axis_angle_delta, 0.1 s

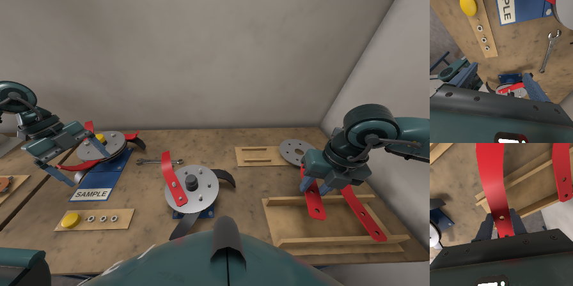R 335 -245 166, 0 0 -100, -19 -98 0, 36. L 353 379 188, -11 -31 -95, 95 -33 0, 98. Base. Camera 112 5 530, 73 4 -68, 6 -100 0

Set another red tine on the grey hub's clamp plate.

right position: 1.7 5.8 0.9; rotation: 0.04 0.00 -1.00 13.5; gripper: 0.0
left position: 0.0 0.0 0.0; rotation: -0.72 0.69 0.11 0.1
